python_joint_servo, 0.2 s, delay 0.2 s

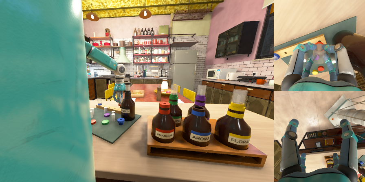R joints 81 87 -49 133 116 -99 -22, 306 -297 304, 0 0 -100, 0 100 0, 126, tips 0 -73 123, 72 0 123, 0 72 123, -72 0 123. L joints 55 103 -83 84 -70 62 -46, 341 662 98, 1 1 -100, 82 -57 0, 24, tips 0 18 121, 19 0 121, 0 -19 122, -18 0 121. Torso joints 447. Base. Head 59 12. Camera 125 80 294, 51 84 -20, 86 -52 0
right.servo_j([1.406, 1.517, -0.852, 2.316, 2.032, -1.728, -0.375])
right.gripper.move(0.126)
right.move_thumb(0.000, -0.073, 0.123)
right.move_index(0.072, 0.000, 0.123)
right.move_middle(0.000, 0.072, 0.123)
right.move_ring(-0.072, 0.000, 0.123)
left.servo_j([0.955, 1.791, -1.444, 1.458, -1.229, 1.086, -0.797])
left.gripper.move(0.024)
left.move_thumb(0.000, 0.018, 0.121)
left.move_index(0.019, 0.000, 0.121)
left.move_middle(0.000, -0.019, 0.122)
left.move_ring(-0.018, 0.000, 0.121)
torso.move(0.447)
base.move(0.000, 0.000, 0.000)
head.move(1.028, 0.202)

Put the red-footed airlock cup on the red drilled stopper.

left.servo_j([1.069, 1.890, -1.318, 1.470, -1.231, 1.343, -0.798])
left.gripper.move(0.009)
left.move_thumb(0.000, -0.010, 0.100)
left.move_index(-0.020, 0.000, 0.088)
left.move_middle(0.000, 0.020, 0.088)
left.move_ring(0.020, 0.000, 0.088)
